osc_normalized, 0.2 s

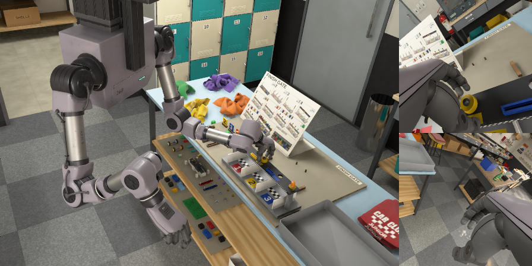R 481 -330 324, 0 0 -100, 100 0 0, 43, tips 15 18 124, 23 76 125, 5 76 125, -11 40 65, -27 38 59. L 493 370 159, 4 2 -100, -26 -97 -3, 50, tips 15 -13 124, 23 -77 125, 5 -78 125, -11 -40 64, -27 -38 56. Base. Camera 889 -954 1203, -40 72 -57, 86 51 4

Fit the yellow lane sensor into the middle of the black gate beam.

[0.000, 0.000, 0.000, 0.000, 0.000, 0.000, 0.12, 0.000, 0.000, 0.000, 0.000, 0.000, 0.000, 0.000, 0.000, 0.000, 0.000, 0.000, 0.000, 0.000, 0.000, 0.000, 0.001, -0.003, 0.051, 0.000, 0.000, 0.000, -0.11, 0.001, -0.006, -0.002, 0.000, 0.000, 0.000, 0.000, 0.000, 0.000, 0.002, 0.001, 0.007, 0.000, 0.000, 0.000, 0.000, 0.000, 0.000]
